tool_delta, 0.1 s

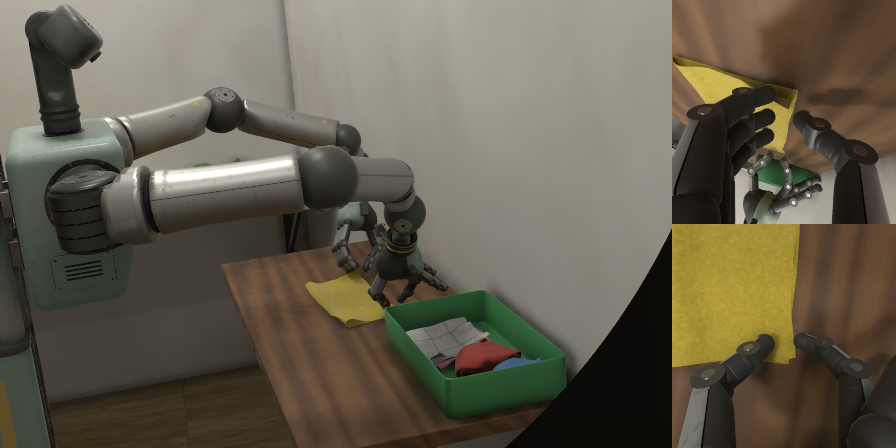R 54 656 1717, -12 88 46, 90 -10 43, 17, tips 0 -18 145, 23 102 129, 0 17 146, -23 102 130. L -10 652 1938, -5 84 -54, 93 24 29, 16, tips 0 17 144, 23 -16 146, 0 -16 146, -23 -16 146. Base. Camera 686, -3 27 96, 100 9 0

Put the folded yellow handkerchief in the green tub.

R500503499500499501505t500497500i500500500m500502500r500501499 L500503498498500502505t500502500i500497500m500497500r500497500 B500500500
